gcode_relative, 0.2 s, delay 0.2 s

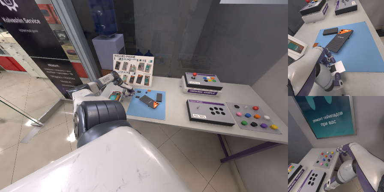R 529 -133 417, 58 58 -57, 73 -68 7, 96, tips 15 -12 123, 21 106 124, 4 106 125, -13 107 122, -28 104 102. L 302 635 48, -12 -32 -94, -94 33 1, 19, tips 17 -24 106, 17 -70 108, 7 -45 65, -10 -42 57, -22 -41 52. Base. Head 57 46. Camera 93 68 672, 37 58 -72, 84 -54 0

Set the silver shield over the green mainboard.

T2 G91 G1 X-18.8 Y27.9 Z0.1 A-0.1 B0.1 C16.8 S3.3
